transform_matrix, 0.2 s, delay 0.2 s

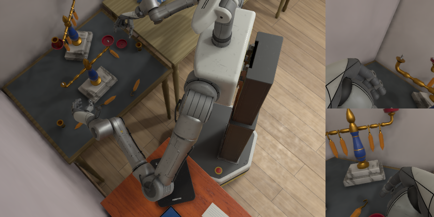R 622 -246 90, 14 66 -74, 98 -22 -1, 47, tips 11 7 134, 17 94 135, 7 47 80, -11 43 71. L 622 222 193, 29 -79 -54, -94 -34 0, 29, tips 15 -28 134, 24 -73 136, 7 -74 136, -11 -75 132. Base. Camera -29 705 1702, 17 -34 -92, -95 -31 -7
right matrix: 0.163 0.977 0.141 0.622 0.724 -0.215 0.656 -0.246 0.671 -0.005 -0.742 0.090; gripper: 0.047; thumb: 0.011 0.007 0.134; index: 0.017 0.094 0.135; middle: 0.007 0.047 0.080; ring: -0.011 0.043 0.071
left matrix: 0.185 -0.939 0.290 0.622 -0.509 -0.344 -0.789 0.222 0.841 -0.002 -0.541 0.193; gripper: 0.029; thumb: 0.015 -0.028 0.134; index: 0.024 -0.073 0.136; middle: 0.007 -0.074 0.136; ring: -0.011 -0.075 0.132
base: 0.000 0.000 0.000

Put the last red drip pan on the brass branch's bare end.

right matrix: 0.178 0.971 0.162 0.623 0.722 -0.241 0.648 -0.266 0.668 0.002 -0.744 0.059; thumb: 0.012 0.007 0.134; middle: 0.007 0.047 0.079
left matrix: 0.185 -0.939 0.290 0.622 -0.508 -0.344 -0.790 0.222 0.841 -0.002 -0.541 0.193
